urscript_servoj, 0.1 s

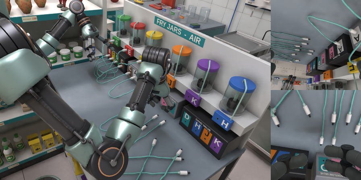R joints 14 37 116 38 -109 -74, 491 -372 1017, 26 -3 -96, 1 100 -3, 22, tips 0 -20 130, 12 19 131, -12 19 131. L joints 32 -8 95 37 -113 -149, 558 37 1069, 9 -66 -75, 99 14 0, 126, tips 0 75 146, 12 -74 146, -12 -74 147. Torso joints 779. Base. Camera -28 -668 1516, 63 51 -59, 67 -74 7
servoj([0.2392, 0.6539, 2.0245, 0.6703, -1.9069, -1.2955]) # right
rq_move(210) # right
set_thumb([0.000, -0.020, 0.130]) # right
set_index([0.012, 0.019, 0.131]) # right
set_middle([-0.012, 0.019, 0.131]) # right
servoj([0.5656, -0.1406, 1.6613, 0.6495, -1.9711, -2.5973]) # left
rq_move(0) # left
set_thumb([0.000, 0.075, 0.146]) # left
set_index([0.012, -0.074, 0.146]) # left
set_middle([-0.012, -0.074, 0.147]) # left
set_torso([0.779])
set_base([0.000, 0.000, 0.0000])

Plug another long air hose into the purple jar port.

servoj([0.2178, 0.8115, 1.8951, 0.8234, -1.8385, -1.2561]) # right
rq_move(209) # right
set_thumb([0.000, -0.021, 0.130]) # right
servoj([0.5660, -0.1414, 1.6607, 0.6479, -1.9714, -2.5977]) # left
set_thumb([0.000, 0.076, 0.146]) # left
set_index([0.012, -0.074, 0.147]) # left
set_base([0.000, 0.000, -0.0001])
